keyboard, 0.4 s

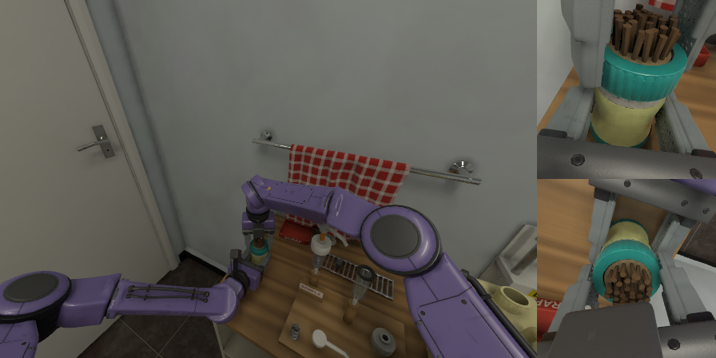R -30 503 446, 0 100 0, -100 0 -5, 58. L -28 552 449, 41 23 88, 91 0 -42, 55. Base. Camera 589, 0 50 87, 100 0 0

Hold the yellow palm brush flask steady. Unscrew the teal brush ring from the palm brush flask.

R> q46 x8 L> d1 s1 e6 x9
